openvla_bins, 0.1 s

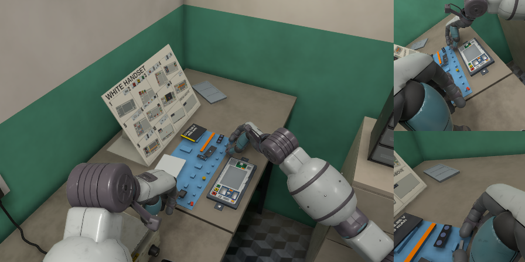R 114 49 1126, -65 41 64, 32 -61 72, 10, tips 24 36 133, 26 80 135, 9 54 92. L -84 197 735, 0 75 66, -45 59 -67, 30, tips 21 -33 153, 30 -83 155, 6 -83 154. Base. Camera 786, 0 -75 -66

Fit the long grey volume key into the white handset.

128 128 128 128 128 128 10 128 128 128 128 128 128 128 128 128 128 128 128 128 128 128 65 128 128 128 128 128 128 128 128 128 128 128 128
